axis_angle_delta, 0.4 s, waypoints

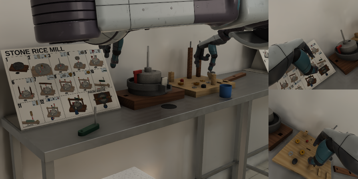R 695 -337 127, 6 10 -99, 100 5 7, 35, tips 21 20 153, 21 96 155, 9 55 93. L 642 268 230, 39 -17 -91, -89 18 -41, 26, tips 22 -26 153, 22 -91 155, 9 -54 93. Base. Camera -373 957 419, 76 -60 -25, -62 -78 0

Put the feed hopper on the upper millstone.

right position: 5.3 -12.9 -2.6; rotation: 0.78 -0.06 0.62 3.5; gripper: 3.5; thumb: 0.0 0.0 0.0; index: 0.0 0.0 0.0; middle: 0.0 0.0 0.0
left position: 0.0 0.0 0.0; gripper: 2.6; thumb: 0.0 0.0 0.0; index: 0.0 0.0 0.0; middle: 0.0 0.0 0.0
base: 0.0 0.0 0.0
